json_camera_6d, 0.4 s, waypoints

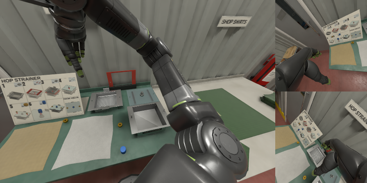R -215 -85 317, -8 78 63, -66 -51 55, 93, tips 15 -7 124, 21 100 125, 4 101 125, -12 102 122, -28 101 104. L -535 106 77, -1 77 64, 67 48 -56, 93, tips 15 7 124, 21 -100 125, 4 -101 125, -12 -102 122, -28 -102 104. Base. Head -43 39. Camera 568, 2 -77 -64
{"right": {"position": [-0.215, -0.085, 0.317], "rotation": [-0.749, 0.371, -0.550, -0.659, -0.510, 0.553], "gripper": 0.093, "thumb": [0.015, -0.007, 0.124], "index": [0.021, 0.100, 0.125], "middle": [0.004, 0.101, 0.125], "ring": [-0.012, 0.102, 0.122], "little": [-0.028, 0.101, 0.104]}, "left": {"position": [-0.535, 0.106, 0.077], "rotation": [0.739, -0.424, 0.524, 0.674, 0.478, -0.564], "gripper": 0.093, "thumb": [0.015, 0.007, 0.124], "index": [0.021, -0.100, 0.125], "middle": [0.004, -0.101, 0.125], "ring": [-0.012, -0.102, 0.122], "little": [-0.028, -0.102, 0.104]}, "base": [0.000, 0.000, 0.000], "head": [-0.756, 0.679]}

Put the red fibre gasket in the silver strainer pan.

{"right": {"position": [-0.201, -0.099, 0.335], "rotation": [-0.787, 0.109, -0.607, -0.517, -0.653, 0.553], "gripper": 0.057, "thumb": [0.015, 0.013, 0.124], "index": [0.021, 0.080, 0.125], "middle": [0.004, 0.081, 0.125], "ring": [-0.012, 0.082, 0.122], "little": [-0.027, 0.088, 0.109]}, "left": {"position": [-0.526, 0.104, 0.103], "rotation": [0.792, -0.383, 0.475, 0.610, 0.509, -0.606], "gripper": 0.059, "thumb": [0.015, -0.009, 0.124], "index": [0.021, -0.085, 0.126], "middle": [0.004, -0.087, 0.125], "ring": [-0.012, -0.084, 0.122], "little": [-0.027, -0.089, 0.109]}, "base": [0.000, 0.000, 0.000], "head": [-0.754, 0.679]}
